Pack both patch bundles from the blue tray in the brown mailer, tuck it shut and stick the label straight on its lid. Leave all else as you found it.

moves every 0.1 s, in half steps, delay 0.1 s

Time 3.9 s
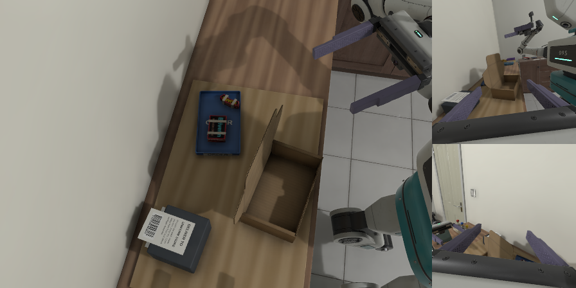C562 R545634351408516465466505594128e590666434 L523683264505513599600500495128e585710190

hold
B498500494
B495500480
B490500462
R502500504 L500500504 B486501448
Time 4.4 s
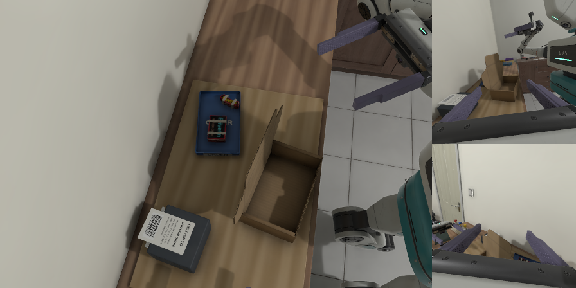C562 R548634355406516469470505595128e594666435 L523683268509513599600500491128e583710191

B484501442
B485501444
B487500452
B491500467
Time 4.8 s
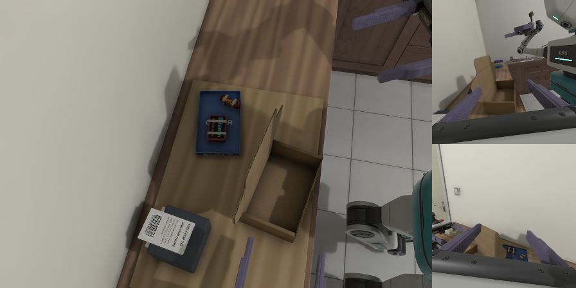C562 R565634370402516486486505599128e623666441 L525683289526513596596500473128e571710202

L500500498 B496500486
R496500496 L498500496
hold
hold
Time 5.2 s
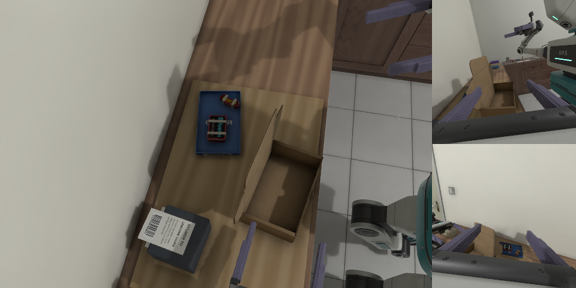C562 R569634372402516490490505599128e634666441 L526683293530513594595500470128e567710206

hold
hold
R480518505501502492469
R459538511501502484500
R439554515500502476500
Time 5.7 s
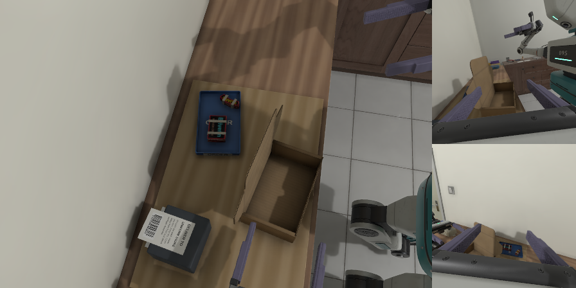C562 R567635373402518490491505599128e632666441 L526683293530513594595500470128e567710206

R429564517502504470500
R427570519502506468500
R427570521502506470500
R429570521502504470500
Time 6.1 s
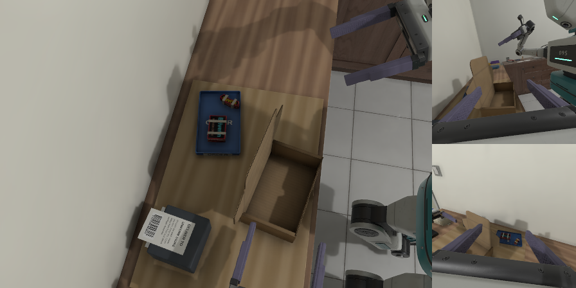C562 R552649377408539493495506600111e625670439 L526683293530513595595500470128e567710206

R429570519502504468500
R429568519502506468500
R429568519502506468500
R431568521502504470500
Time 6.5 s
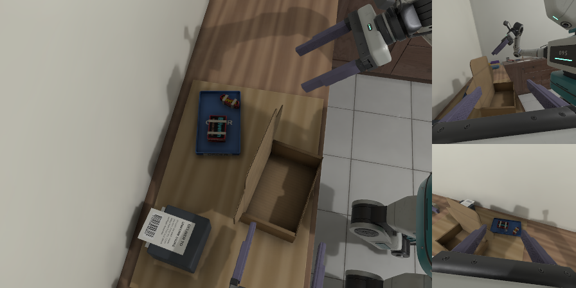C562 R536665381421561496500505600097e616672435 L526683293530513595595500470128e567710206

R431568521502504470500
R431568519502506470500
R431566517502506470500
R433564511502504472500
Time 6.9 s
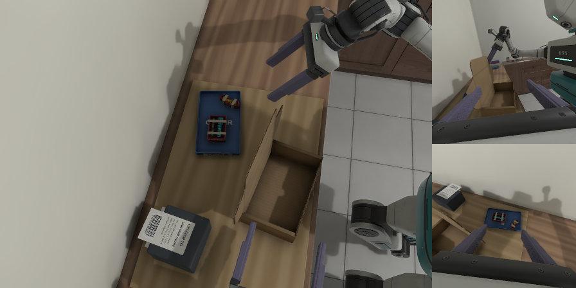C562 R521680386438579500504504600097e605673428 L526683293530513595595500470128e567710206

R434562501502504476500
R435562489502504480500
R434560479501502484500
R433560469501502486500
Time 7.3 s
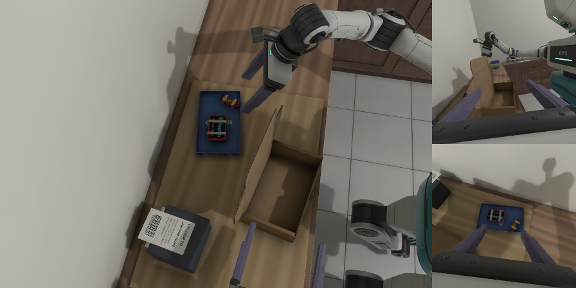C562 R506695386456590502508501600097e593672416 L526683293530513594595500470128e567710206

R437558463501502490500
R449546466502502494500
R464532477500502496500
R479514488
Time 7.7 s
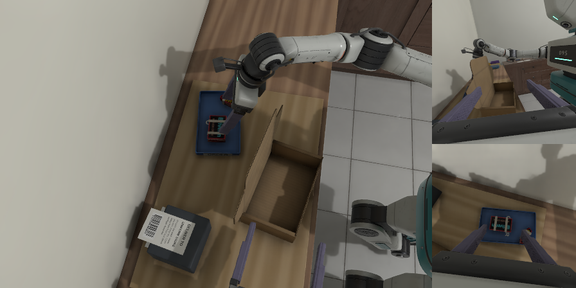C562 R493708379466594503509500600097e583672400 L526683293530513594595500470128e567710206

hold
hold
hold
hold
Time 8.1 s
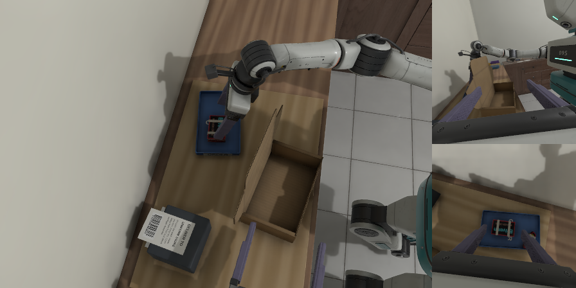C562 R491710378466594503510500600097e581672397 L526683293530513594595500470128e567710206

hold
hold
R498498498
hold
hold
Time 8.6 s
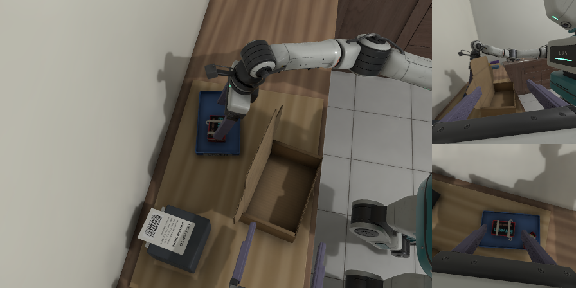C562 R490710378466594503509500600097e581672397 L526683293530513594595500470128e567710206

hold
R498510500500498500503
R496520500
R494530500500496500500
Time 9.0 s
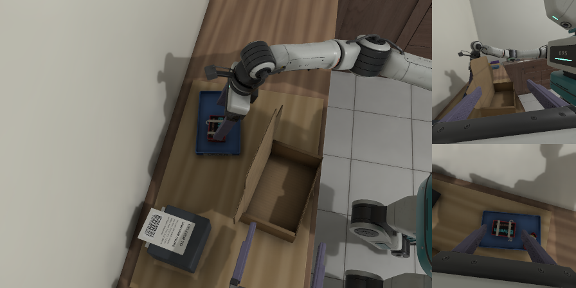C562 R490711378466594503509500600097e581672397 L526683293530513594595500470128e567710206

R494532500500494500500
R494536500500494500500
R492536501500496500500
R494528500500496500500
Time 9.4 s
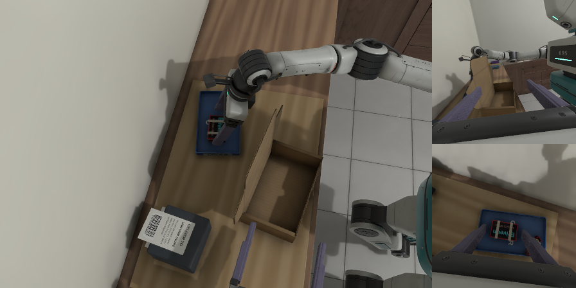C562 R489719378466594502505500600100e581676397 L526683293530513594595500470128e567710206

R496518498
R498508500
hold
R500500500
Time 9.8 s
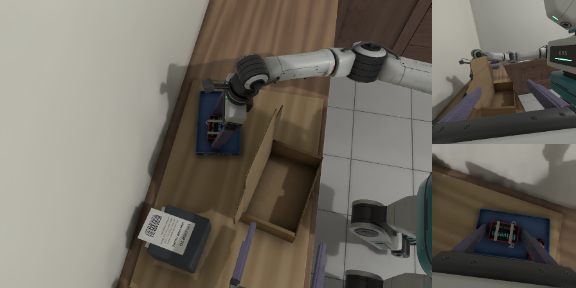C562 R488722378466594501503500600100e581678397 L526683293530513594595500470128e567710206

R500500500500500500460
R500500500500500500460
R500500498500500500460
hold
R500500500500500500460
R500500500500500500490
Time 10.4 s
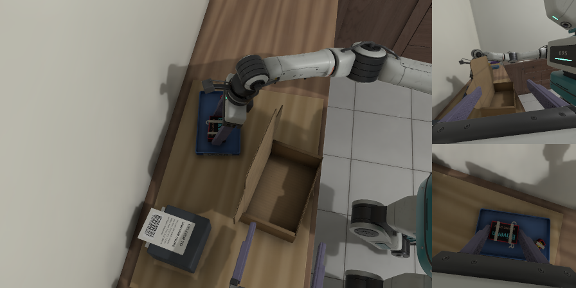C562 R488722378466594501503500600075e581678397 L526683293530513594595500470128e567710206

R500500500500500500490
R500500500500500500490
R500500500500500500490
R500500500500500500490
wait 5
R500482500
R502462502
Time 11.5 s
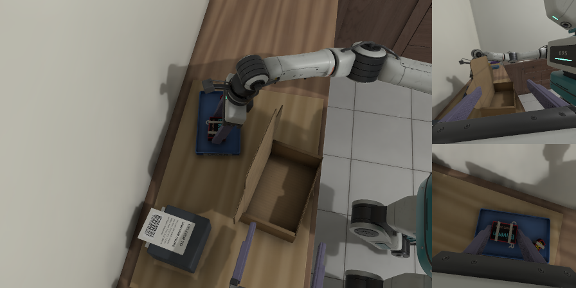C562 R488722378466594501503500600070e581678397 L526683293530513594595500470128e567710206

R512448505
R529446512
R554450524500504500500
R579460532500506498500
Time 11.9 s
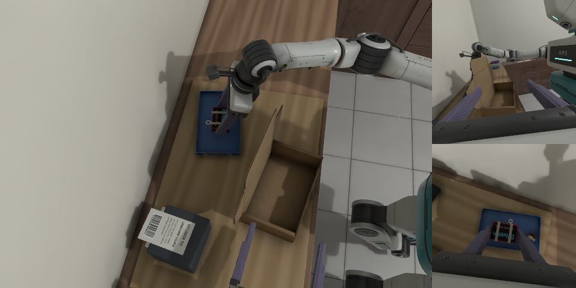C562 R492711379465594502504500600070e582673399 L526683293530513594595500470128e567710206

R589464537500506498500
R591464539500506498500
R591464537
R589464533498506498500e557472560
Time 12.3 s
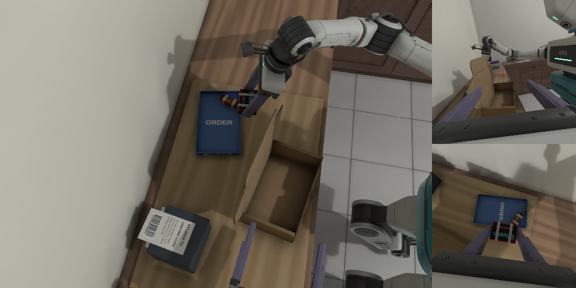C562 R512702388465594503508499600070e592674416 L526683293530513594595500470128e567710206

R584462524498508498500e560456554
R579460510500508496500e555450540
R570460493500510496500e542444523
R560458475500512498500e531440510
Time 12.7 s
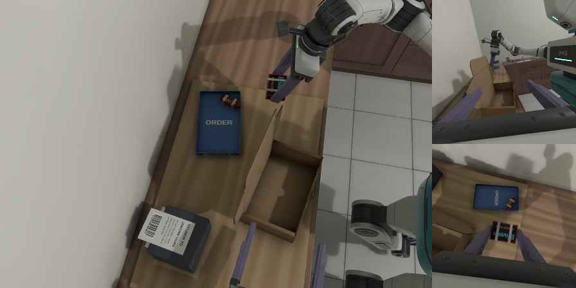C562 R530693392465594505514500599070e605666427 L526683293530513594595500470128e567710206

R553456456500514498500e518436495
R546454440500516498500e504432480
R537456429500516498500e496430468
R530462422498516500500e491430459
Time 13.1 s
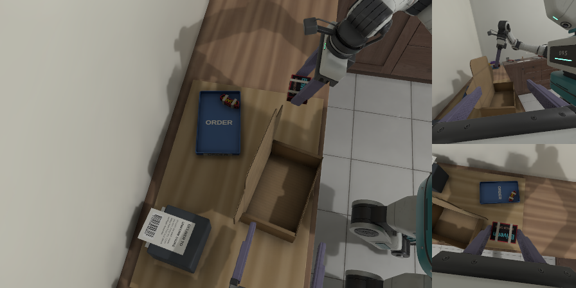C562 R541683381467594509525499597070e610652427 L526683293530513594595500470128e567710206

R520476420498518500500e486438453
R512492425500518500500e476454448
R501510428500518500500
R493528430498518500500
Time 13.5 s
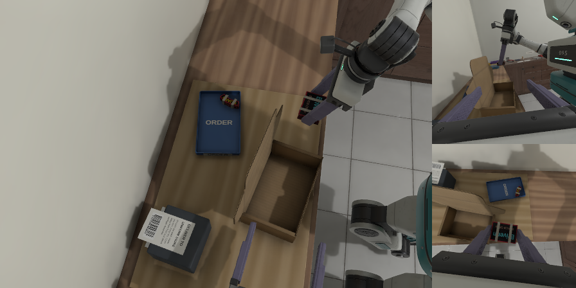C562 R545679364468594514539499592070e606639416 L526683293530513594595500470128e567710206

R483548433498518500500
R475562436500518500500
R471570436500518500500
R471572436498518500500
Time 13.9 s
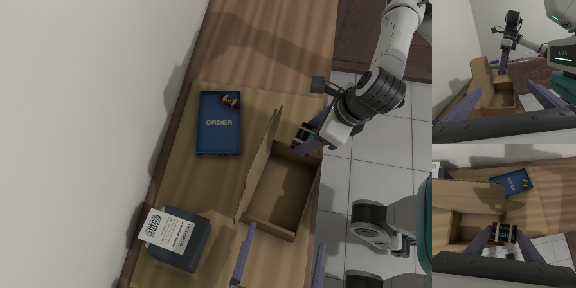C562 R541691349471594518552499586070e596638404 L526683293530513594595500470128e567710206

R472572444498516502500
R475570456500514502500
R484564471500510500500
R489558487
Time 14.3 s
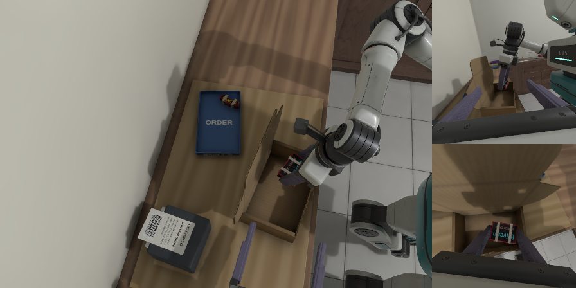C562 R535707337473594522562499579070e586644391 L526683293530513594595500470128e567710206

R492556499
R496554502
R498544502
R498530502500500500513
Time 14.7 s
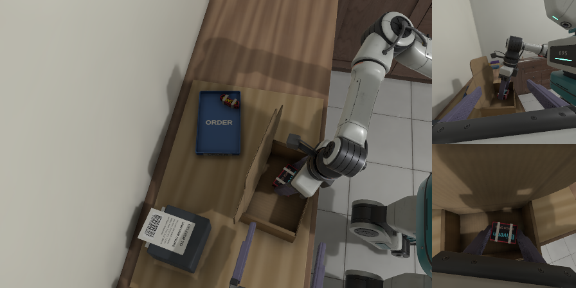C562 R533719337474594522562499578070e583650390 L526683293530513594595500470128e567710206

R498514500
R500504500
hold
hold
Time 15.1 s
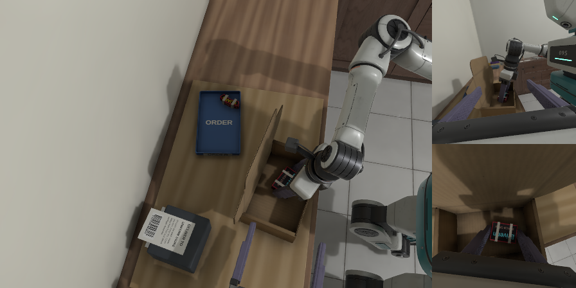C562 R533722337474594522562500578083e583652390 L526683293530513594595500470128e567710206

hold
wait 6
R504484500
R506464498
R508448493
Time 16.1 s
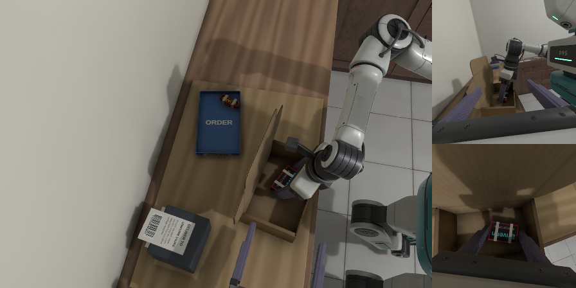C562 R533721337474594522562500578083e583651390 L526683293530513594595500470128e567710206

R508440495500500500460
R511440507500502500460
R514446527500502500460
R516454551
